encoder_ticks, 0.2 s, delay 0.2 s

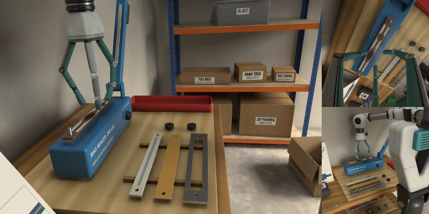R joints 93 16 -103 64 -82 80 46, 617 0 144, -1 0 -100, -100 -1 1, 56, tips 0 -34 199, 30 17 199, -29 17 199. Torso joints 446. Base. Camera 351 551 349, 18 -91 -36, -98 -17 -6
3106,2229,871,2772,1119,2959,2575,56,0,-34,199,30,17,199,-29,17,199,446,0,0,2048

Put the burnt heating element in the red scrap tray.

3094,2224,868,2751,1111,2945,2560,56,0,-34,199,30,17,199,-29,17,199,446,0,0,2048
